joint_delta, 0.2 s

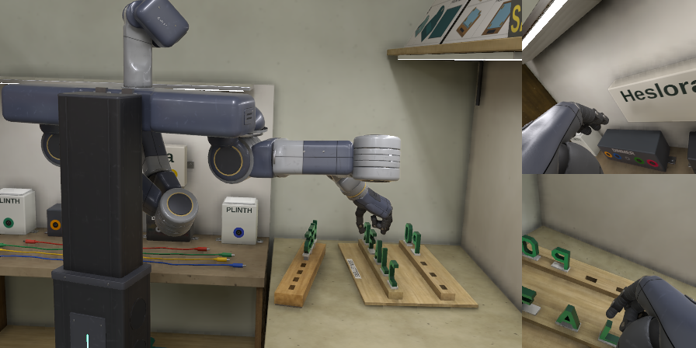R joints 91 94 -102 113 46 -67 116, 439 -470 1025, 35 10 -93, 27 -96 0, 25, tips 15 19 124, 15 75 125, 6 43 74, -10 41 65, -22 39 59. L joints -77 62 46 132 -95 -81 10, 387 228 1181, 34 20 -92, -53 -77 -36, 96, tips 15 12 123, 21 -106 124, 4 -106 125, -13 -107 122, -28 -104 102. Torso joints 632. Base. Camera -1126 -643 1462, 94 29 -19, 30 -95 3

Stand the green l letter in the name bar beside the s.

R525494480457502559433500t500500500i500500500m500500500r500499501l500500500 L502502499499500500499500 B500500500
